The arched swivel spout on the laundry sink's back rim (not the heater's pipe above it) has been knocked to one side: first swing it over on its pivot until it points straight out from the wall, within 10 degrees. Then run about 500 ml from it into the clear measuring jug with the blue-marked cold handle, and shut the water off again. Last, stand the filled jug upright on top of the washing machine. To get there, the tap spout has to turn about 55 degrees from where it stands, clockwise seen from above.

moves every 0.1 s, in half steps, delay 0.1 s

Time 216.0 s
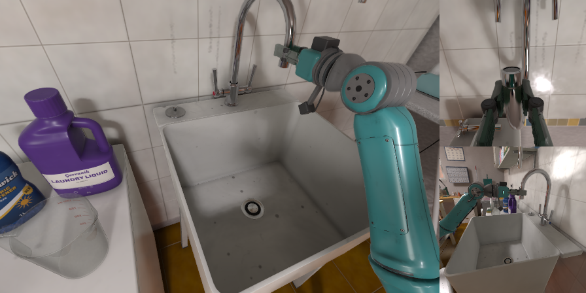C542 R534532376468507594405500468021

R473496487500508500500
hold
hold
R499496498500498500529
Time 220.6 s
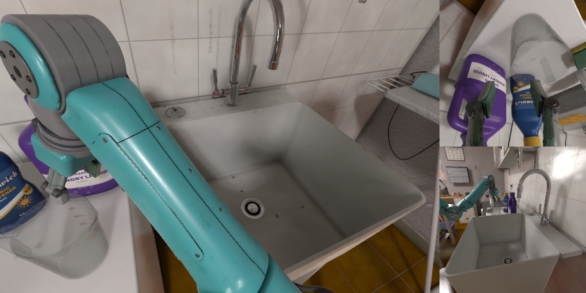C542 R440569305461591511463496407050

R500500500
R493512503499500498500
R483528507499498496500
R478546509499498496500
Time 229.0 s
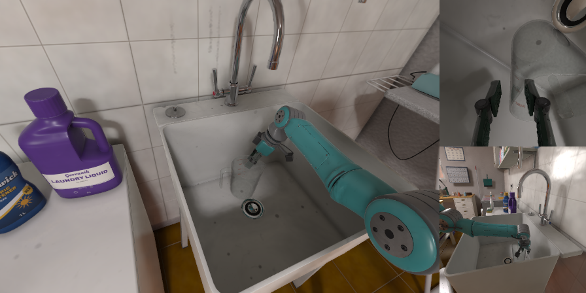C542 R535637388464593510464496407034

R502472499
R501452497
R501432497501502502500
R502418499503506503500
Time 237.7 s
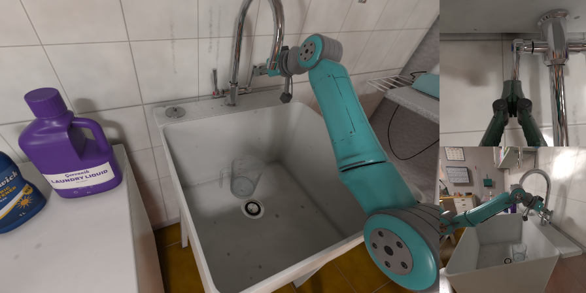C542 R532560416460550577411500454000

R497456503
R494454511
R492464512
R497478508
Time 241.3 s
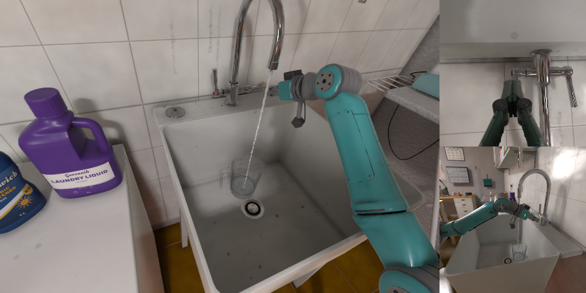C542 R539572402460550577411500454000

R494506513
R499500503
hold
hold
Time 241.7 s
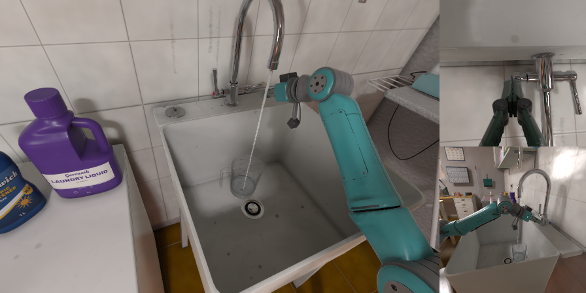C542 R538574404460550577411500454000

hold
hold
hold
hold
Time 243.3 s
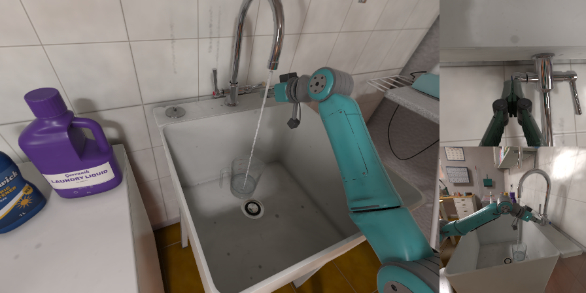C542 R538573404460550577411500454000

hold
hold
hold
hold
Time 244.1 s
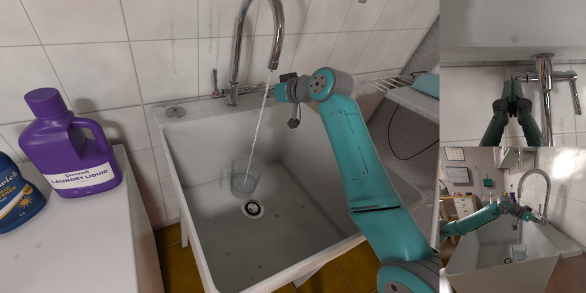C542 R538573404460550577411500454000

hold
hold
hold
hold
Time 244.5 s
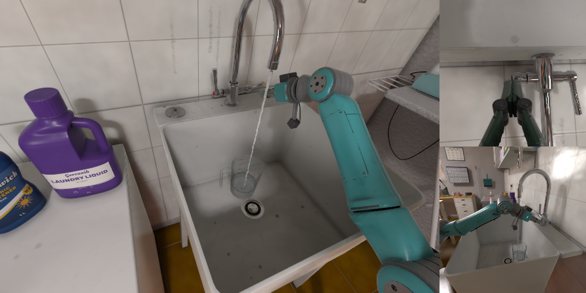C542 R538573404460550577411500454000

hold
hold
hold
hold
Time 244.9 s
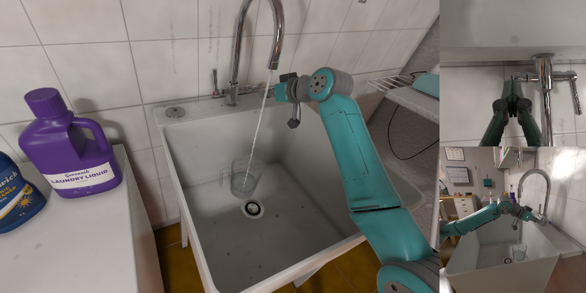C542 R538573404460550577411500454000

hold
hold
hold
hold
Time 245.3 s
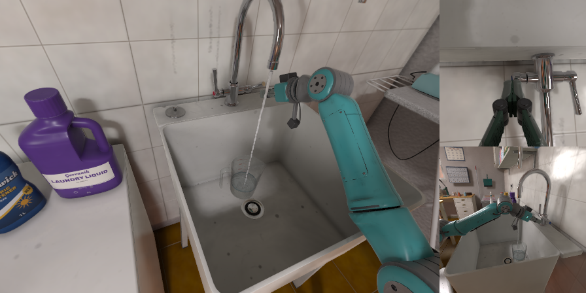C542 R538573404460550577411500454000

hold
hold
hold
hold
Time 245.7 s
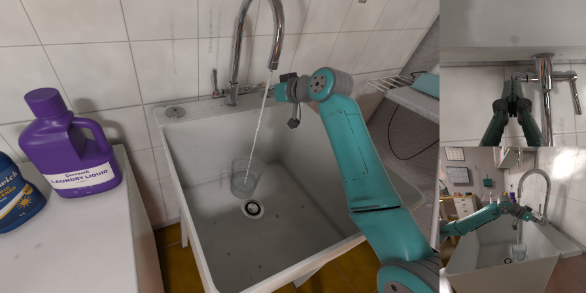C542 R538573404460550577411500454000

hold
hold
hold
hold
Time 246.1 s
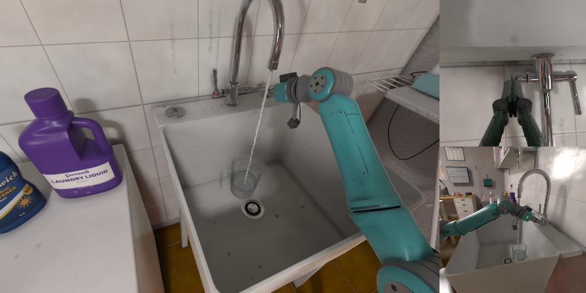C542 R538573404460550577411500454000

hold
hold
hold
hold
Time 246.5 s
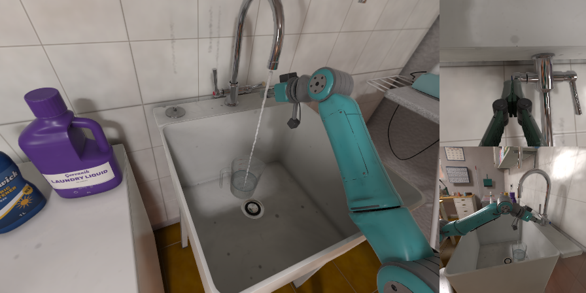C542 R538573404460550577411500454000

hold
hold
hold
hold
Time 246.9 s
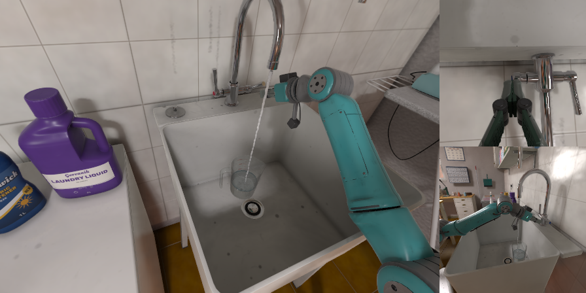C542 R538573404460550577411500454000

hold
hold
hold
hold
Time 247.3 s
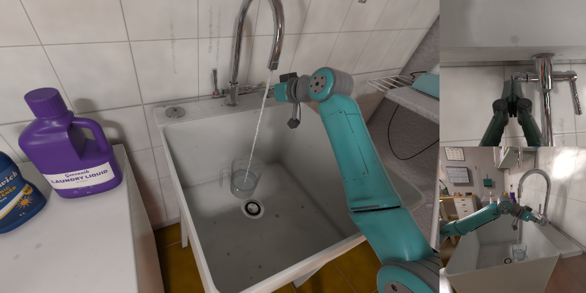C542 R538573404460550577411500454000

hold
hold
hold
hold
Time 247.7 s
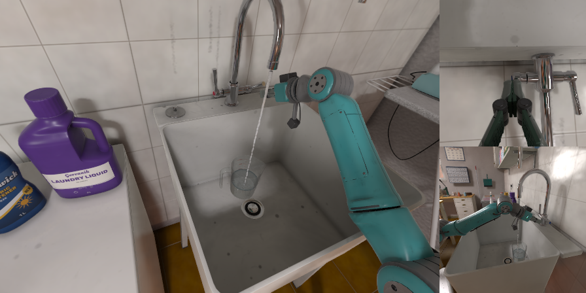C542 R538573404460550577411500454000

hold
hold
hold
R499494498
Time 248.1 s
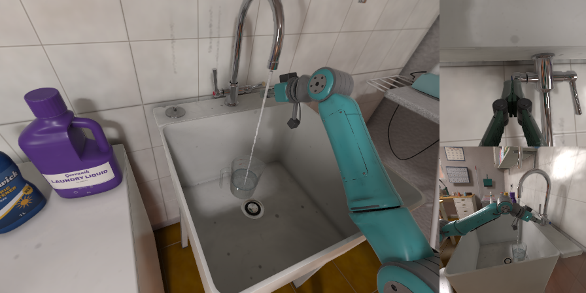C542 R538573404460550577411500454000

R497484503
R496472510
R492464518
R489460526
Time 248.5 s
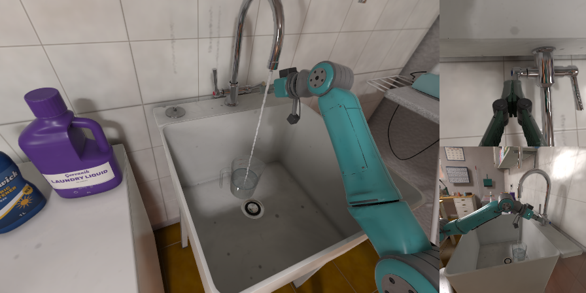C542 R537571405461551576411500454000

R483448539
R479454545
R477464550
R475474551
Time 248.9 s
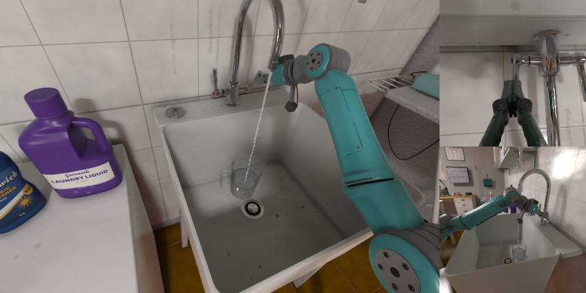C542 R534563413461552576411500454000

R479484545
R482490537
R488492524
hold
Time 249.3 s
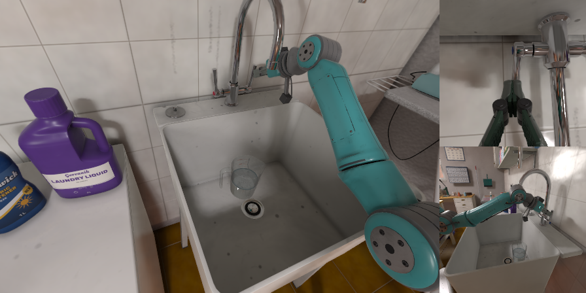C542 R532562417460552576411500454000

hold
hold
hold
R498492501504500500540
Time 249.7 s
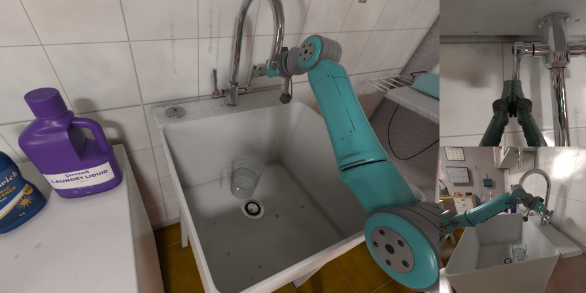C542 R532562417460551576411500454000

R507490480504500500540
R522494446500498500540
R534502422494494496540
R529518422489484489540
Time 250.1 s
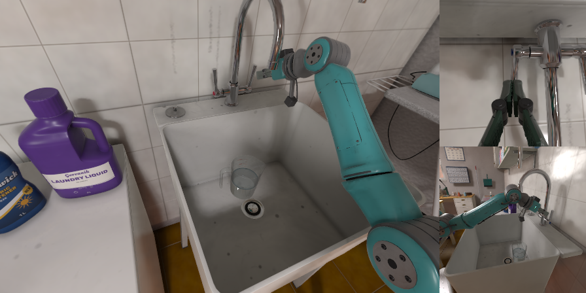C542 R536562408460552575412501452014

R522538431485476484531
R513552447483474483500
R507558463480472482500
R503564471480472482500
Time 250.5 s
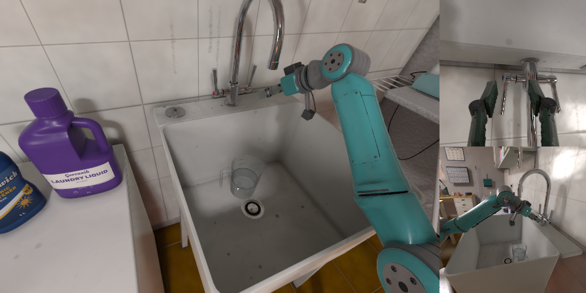C542 R539573396454566559423504436045

R502566473482472481500
R502566473482472481500
R503566475482472481500
R500568478482474481500
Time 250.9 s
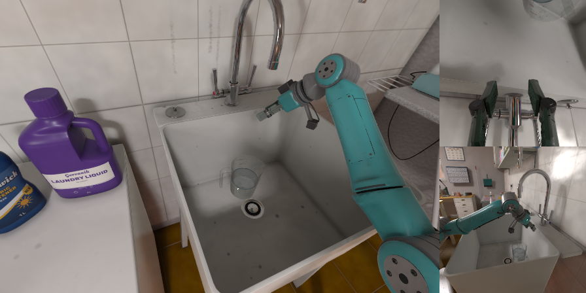C542 R539588391454580539440504420045

R500566483480474482500
R497570488480472482500
R498578490482474481500
R497582493487480484500
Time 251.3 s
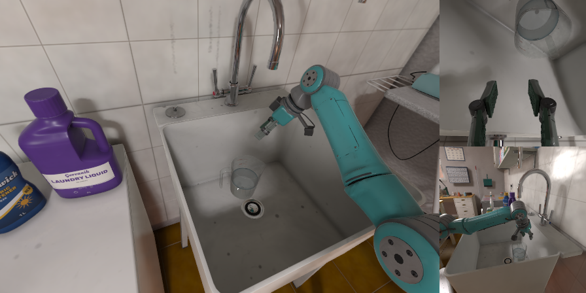C542 R539605388460590517457498410045

R498584494491486488500
R499570496495492493500
R499550498
R500524500500500500500
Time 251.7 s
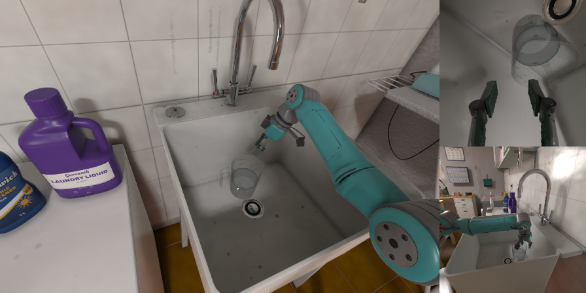C542 R538622388464593510464496407045

R501504497
hold
hold
R492508501
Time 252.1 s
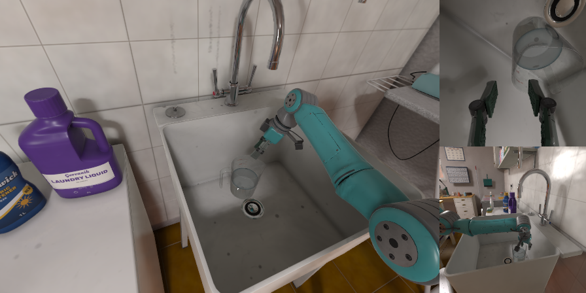C542 R538623388464593510464496407045

R486522503
R486534503
R490542502
R494536500
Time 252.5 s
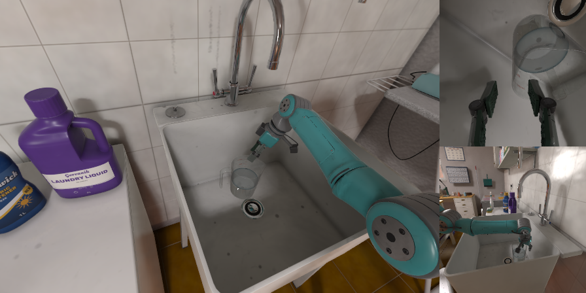C542 R535631389464593510464496407045

R497526499
R499520498
R501514497
R501506497
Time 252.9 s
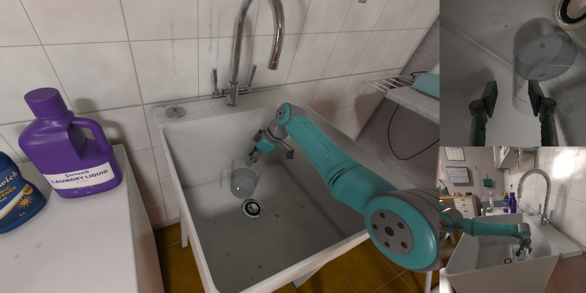C542 R535636389464593510464496407045

hold
hold
hold
R501496497500500500460
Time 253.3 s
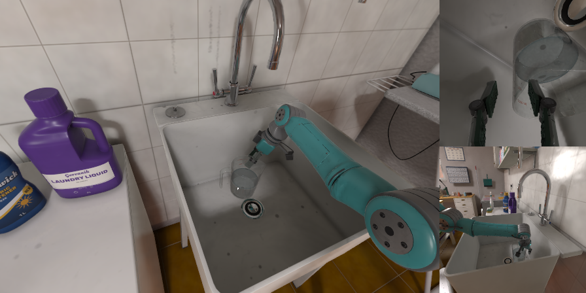C542 R535636389464593510464496407045

R502496499500500500460
R502498499500500500460
hold
R499496498500500500460
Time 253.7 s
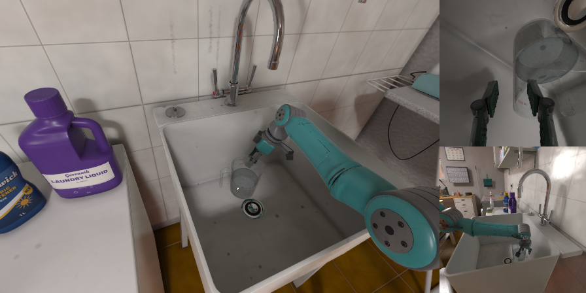C542 R535636389464593510464496407027

R499496498500500500473
hold
hold
R501490497
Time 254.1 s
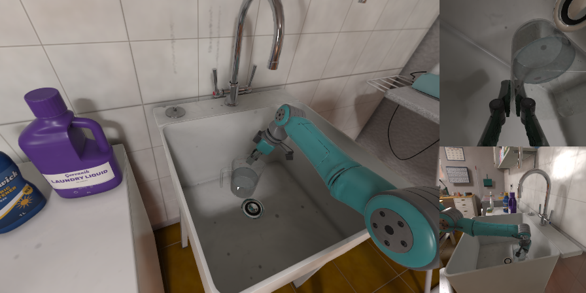C542 R535636389464593510464496407005

R501478497498500501500
R500464500494500502500
R500454500493500505500
R502450499493500505500
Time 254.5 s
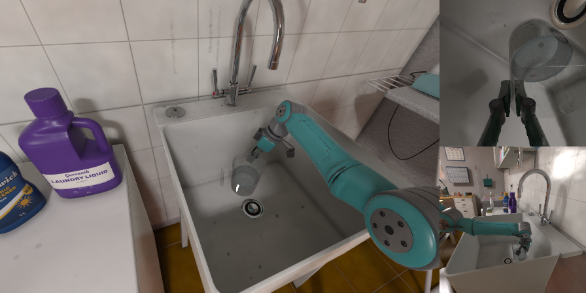C542 R535631389463593508464493407005

R502452499493500505500
R500464500495500504500
R501482497
hold
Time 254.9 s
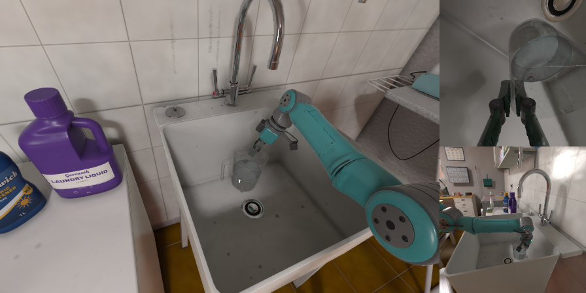C542 R535625389461592505464490407005

hold
R502492499496500501500
hold
hold
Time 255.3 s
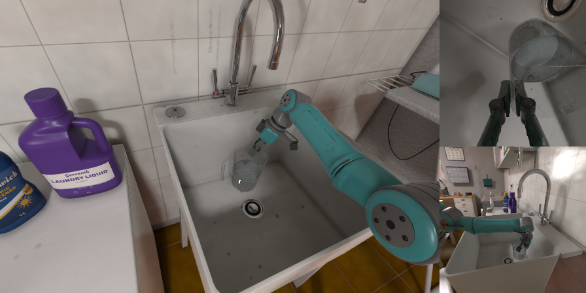C542 R535625389461592505464490407005

R500474496
R500452494
R499434487499500503500
R500422478500500504500
